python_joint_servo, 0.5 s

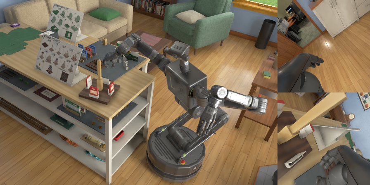R joints 145 63 -104 113 72 -110 64, 484 -393 163, -17 -28 -95, 84 -54 1, 25, tips 15 27 125, 23 67 125, 7 67 125, -10 41 65, -22 39 59. L joints 87 127 -29 137 104 -86 50, 277 428 172, 0 0 -100, -86 -50 0, 96, tips 15 12 123, 21 -106 124, 4 -106 125, -13 -107 122, -28 -104 102. Torso joints 114. Base. Camera 1164 1124 1183, -43 -67 -60, -87 49 7
right.servo_j([2.539, 1.107, -1.817, 1.969, 1.253, -1.923, 1.116])
right.gripper.move(0.025)
right.move_thumb(0.015, 0.027, 0.125)
right.move_index(0.023, 0.067, 0.125)
right.move_middle(0.007, 0.067, 0.125)
right.move_ring(-0.010, 0.041, 0.065)
right.move_little(-0.022, 0.039, 0.059)
left.servo_j([1.520, 2.209, -0.507, 2.391, 1.811, -1.509, 0.881])
left.gripper.move(0.096)
left.move_thumb(0.015, 0.012, 0.123)
left.move_index(0.021, -0.106, 0.124)
left.move_middle(0.004, -0.106, 0.125)
left.move_ring(-0.013, -0.107, 0.122)
left.move_little(-0.028, -0.104, 0.102)
torso.move(0.114)
base.move(0.000, 0.000, 0.000)

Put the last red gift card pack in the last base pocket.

right.servo_j([2.509, 1.242, -1.793, 1.849, 1.175, -1.938, 1.264])
right.move_thumb(0.015, 0.026, 0.125)
